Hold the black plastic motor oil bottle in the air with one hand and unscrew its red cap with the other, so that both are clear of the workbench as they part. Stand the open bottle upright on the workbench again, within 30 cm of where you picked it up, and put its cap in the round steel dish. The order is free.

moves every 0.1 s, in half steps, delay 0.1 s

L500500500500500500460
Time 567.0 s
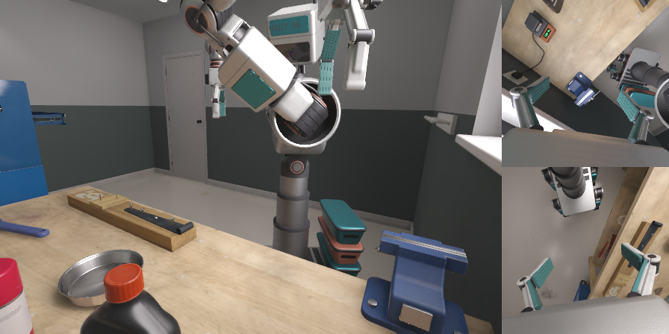C514 R468511500500600500496500400144e466459583 L534494354500600500504500600144e473446410

R500500498 L502496502502500496460
R500500496498502498500 L506492504501502488460
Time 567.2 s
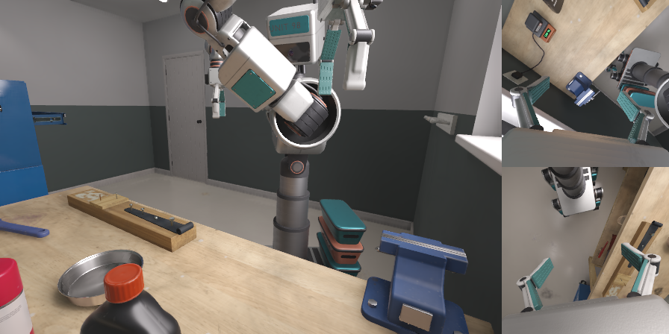C514 R468511500500600500496500400144e466459583 L534494354500600500504500600139e473446410

R499500488494506494500 L514476509507504468460
R499500478490512490500 L523454517511508441467
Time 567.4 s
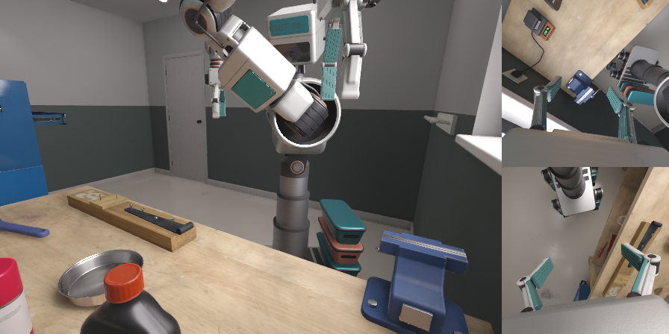C514 R468511499501600499495499400144e466459583 L535493354506600501504499600103e471448411

R498500466485518487500 L521428525516508415500
R498502456483522483500 L513406529521508397500
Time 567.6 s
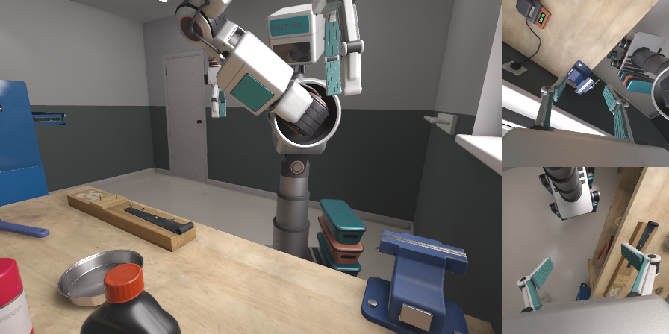C514 R468511497504600495490495401144e464462583 L537488356527596505506493600071e466454412

R500502448481524481500 L493396528525504389500
R500502444481524481500 L473394527529498385500
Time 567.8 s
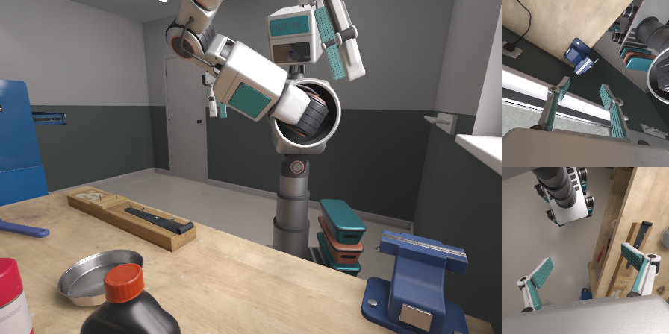C514 R468511493509599489483491402144e463465582 L538480359555583510505485599071e459464414

R499504442481524481500 L447404522533492384500
R501508442479524481500 L427418519533484386500
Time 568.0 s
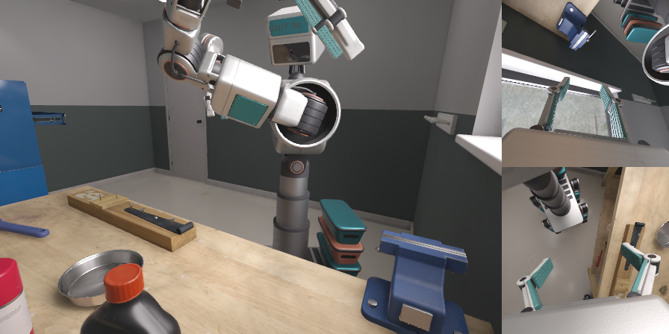C514 R468511490512598485477488403144e462467581 L536473361573566515500479598071e456471415

R499510442479524479500 L406438512533476388500
R500512444479526479500 L396456507531468391500e490690466
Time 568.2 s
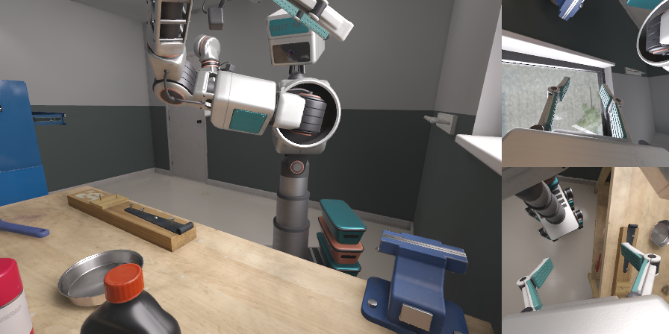C514 R468512484517596477468483407144e459473579 L528465363592530525484471594071e450493414

R499510442479526481500 L388476501529458393500
R499512442479524481500 L384494495523452397500
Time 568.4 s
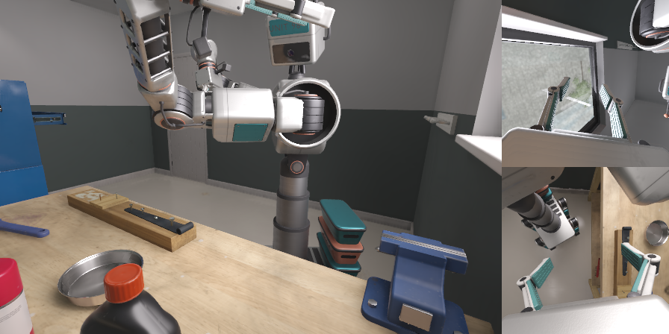C514 R468513480520594472462481409144e458476579 L521463363594506533470471591071e450501412

R501512442479524481500 L381508489516444399500
R499512442479524481500 L381518483508438402500
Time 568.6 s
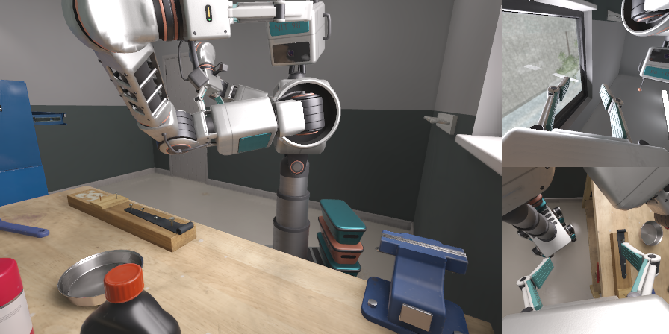C514 R468514474524590463453477415144e456483578 L509462362583470548446480582071e454525404

R499512442479524481500 L381522481496432406500
R499510442479524481500e487570487 L383524479482430411500e634620362
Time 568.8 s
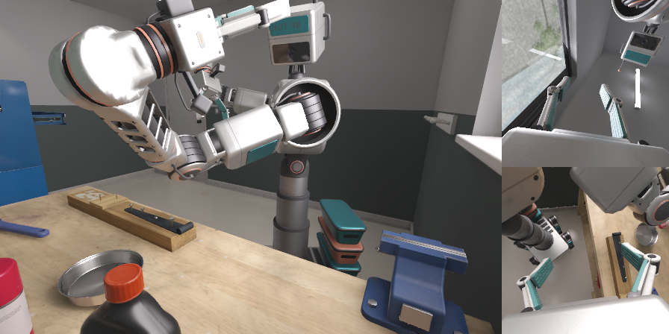C514 R468515471525587458448476418144e455485577 L501463361568454557433492573071e457532400

R502512444479524481500 L379522483466430417500e651580347
R500510444479526481460 L375518488455432424500
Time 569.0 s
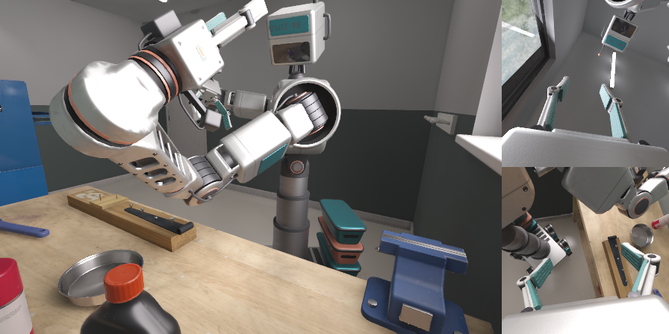C514 R468516465527582450439474425144e454494576 L489466359535442574419520555071e473547383

R500512444481526481460 L370518496443436432500
R500510444481524481460 L368524504435442443500
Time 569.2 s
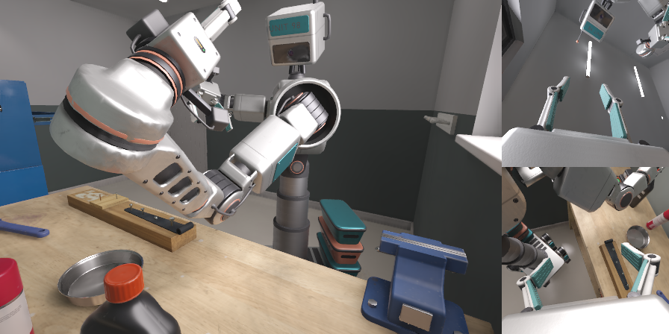C514 R468517460527578443433474431142e453499574 L478467359510449586417543535071e487548370

R500512444479524481460 L368540506428448451500
R498512444479524481476 L370558506422454459500
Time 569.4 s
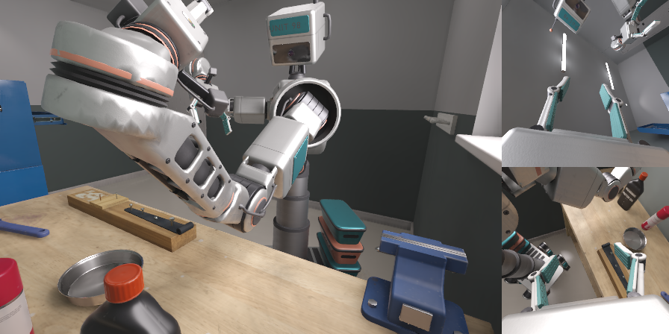C514 R468518456527575439428474436108e453501574 L470468359495462592420557519071e493546364

R498510444479524481500 L380580495418460466500
R498510444479524481500 L393598485417466472500
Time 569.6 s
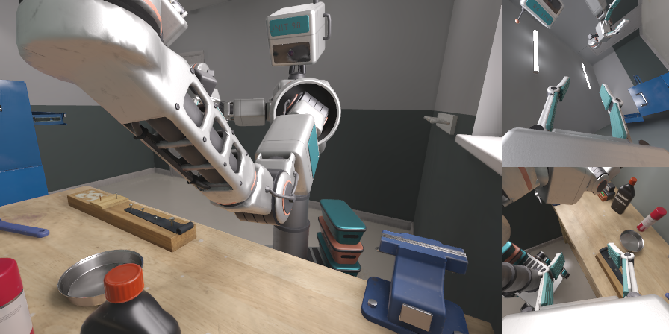C514 R467519451527568432421475444098e453509572 L456475360477490597428569490071e510534350

R498510444479526481500 L416616466413472478500
R498512444479526479500 L438630447411478482500
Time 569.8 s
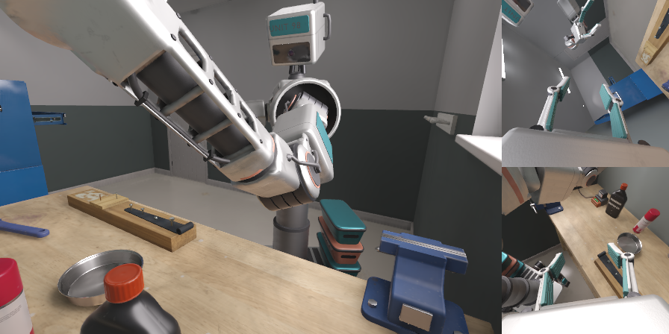C514 R467520446525562426416476451098e454514571 L448484358469514594435569468071e517523345

R498510444479526481500 L465634427409486486500
R500510444479524481500 L490634410407494488500e565360483
